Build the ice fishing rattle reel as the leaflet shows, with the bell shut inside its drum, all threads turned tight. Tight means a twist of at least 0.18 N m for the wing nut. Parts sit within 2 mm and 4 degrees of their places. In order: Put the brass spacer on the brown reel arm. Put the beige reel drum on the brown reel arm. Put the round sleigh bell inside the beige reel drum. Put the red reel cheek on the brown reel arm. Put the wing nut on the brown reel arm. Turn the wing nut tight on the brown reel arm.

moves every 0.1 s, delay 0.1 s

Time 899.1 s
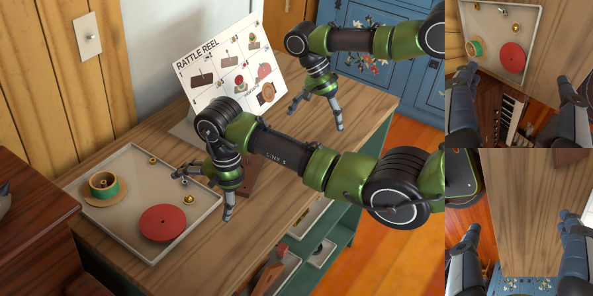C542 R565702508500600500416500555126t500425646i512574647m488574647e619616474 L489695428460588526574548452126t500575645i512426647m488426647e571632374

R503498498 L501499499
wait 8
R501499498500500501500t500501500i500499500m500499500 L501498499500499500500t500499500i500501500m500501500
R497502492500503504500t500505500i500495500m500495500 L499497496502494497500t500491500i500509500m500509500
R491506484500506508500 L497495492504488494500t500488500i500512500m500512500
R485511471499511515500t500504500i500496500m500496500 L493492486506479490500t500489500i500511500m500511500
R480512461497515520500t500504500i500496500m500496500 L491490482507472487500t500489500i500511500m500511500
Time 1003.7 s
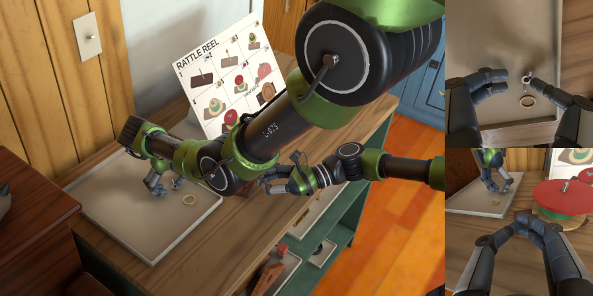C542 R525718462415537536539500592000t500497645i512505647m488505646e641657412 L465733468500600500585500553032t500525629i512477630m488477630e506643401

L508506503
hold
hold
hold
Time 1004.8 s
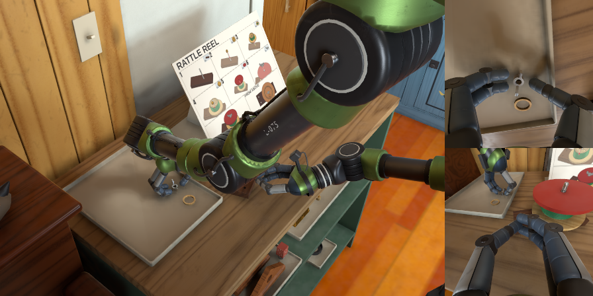C542 R525718462415537536539500592000t500497645i512505647m488505646e641657412 L468734469500600500586500551025t500522629i512479630m488479630e506643402

Lt500495500i500504500m500504500
Lt500495500i500504500m500504500
Lt500495500i500504500m500504500
Lt500495500i500504500m500504500
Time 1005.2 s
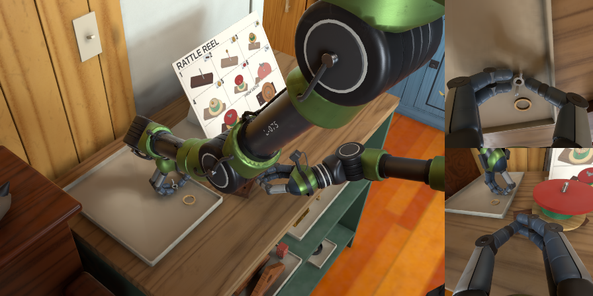C542 R525718462415537536539500592000t500497645i512505647m488505646e641657412 L468734469500600500586500551016t500517629i512483630m488483630e506643402

Lt500495500i500504500m500504500
Lt500495500i500504500m500504500
Lt500495500i500504500m500504500
Lt500499499i500500501m500501500
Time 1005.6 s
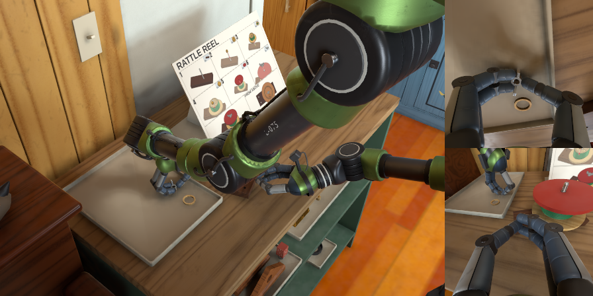C542 R525718462415537536539500592000t500497645i512505647m488505646e641657412 L468734469500600500586500551008t500512630i512487630m488487630e506643402

Lt500498498i500501499m500501499
L501500499t500496496i500502498m500503498
Lt500495497i500503498m500504498
Lt500495497i500504498
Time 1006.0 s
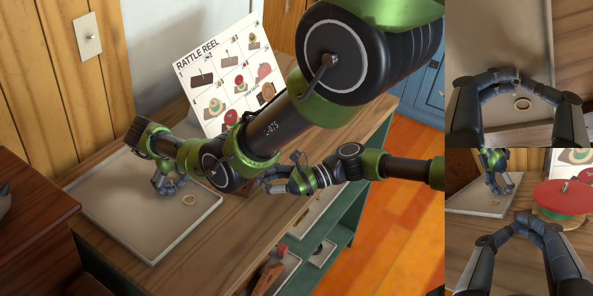C542 R525718462415537536539500592000t500497645i512505647m488505646e641657412 L468735469500600500586500551006t500511629i512488630m488487630e506643402

hold
Lm500504498
Lt500496498i500503499
hold
